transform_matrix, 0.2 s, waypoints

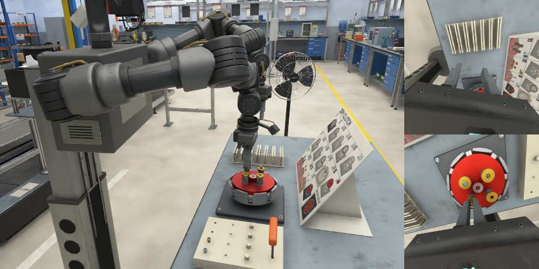R 495 24 133, 0 0 -100, -17 -99 0, 9. L 520 277 222, 0 0 -100, 90 -43 0, 46. Base. Camera 493 -869 575, -15 92 -36, 99 15 -2
right matrix: 0.986 -0.166 0.001 0.495 -0.166 -0.986 0.002 0.024 0.001 -0.002 -1.000 0.133; gripper: 0.009
left matrix: 0.430 0.903 -0.001 0.520 0.903 -0.430 0.001 0.277 0.001 -0.001 -1.000 0.222; gripper: 0.046
base: 0.000 0.000 0.000

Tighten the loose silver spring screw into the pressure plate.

right matrix: 0.722 -0.692 -0.008 0.494 -0.692 -0.722 0.003 0.025 -0.008 0.003 -1.000 0.133; gripper: 0.000
left matrix: 0.430 0.903 0.000 0.520 0.903 -0.430 0.001 0.277 0.000 -0.001 -1.000 0.222
